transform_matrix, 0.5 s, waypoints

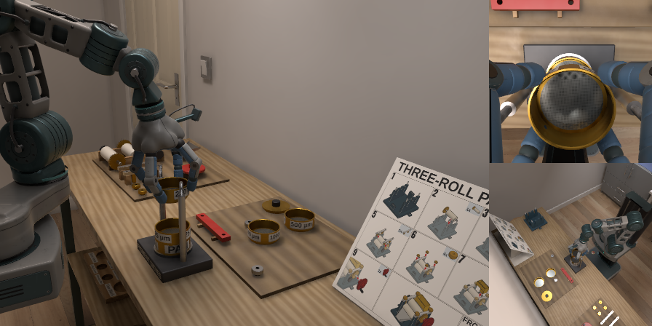R 411 -12 184, 20 -2 -98, -69 -71 -13, 75, tips 0 -45 157, 47 0 157, 0 49 157, -47 0 157. Base. Camera 77 -904 562, 48 82 -33, 87 -50 1
matrix: 0.698 -0.688 0.198 0.411 -0.700 -0.714 -0.018 -0.012 0.154 -0.126 -0.980 0.184; gripper: 0.075; thumb: 0.000 -0.045 0.157; index: 0.047 0.000 0.157; middle: 0.000 0.049 0.157; ring: -0.047 0.000 0.157
base: 0.000 0.000 0.000

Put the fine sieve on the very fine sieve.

matrix: 0.701 -0.691 0.177 0.410 -0.702 -0.712 0.004 -0.012 0.123 -0.127 -0.984 0.121; gripper: 0.060; thumb: 0.000 -0.030 0.153; index: 0.023 0.002 0.150; middle: 0.000 0.024 0.151; ring: -0.023 0.002 0.150
